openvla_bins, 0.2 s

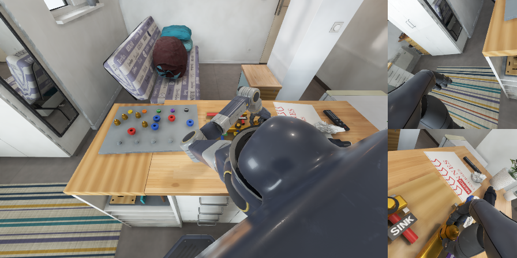R 328 -30 787, -1 67 74, 97 -18 17, 23, tips 16 29 124, 24 67 125, 6 68 125, -10 41 57, -22 41 52. L -509 351 336, 0 67 74, 71 53 -47, 96, tips 15 12 123, 21 -106 124, 4 -106 125, -13 -107 122, -28 -104 102. Base. Head -45 48. Camera 1550, 0 -67 -74

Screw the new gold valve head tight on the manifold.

128 127 128 129 163 165 23 128 126 128 128 129 129 128 129 128 128 128 128 128 128 128 128 128 128 128 128 128 255 128 128 128 128 128 128 128 128 128 128 128 128 128 128 128 128 128 128 128 128
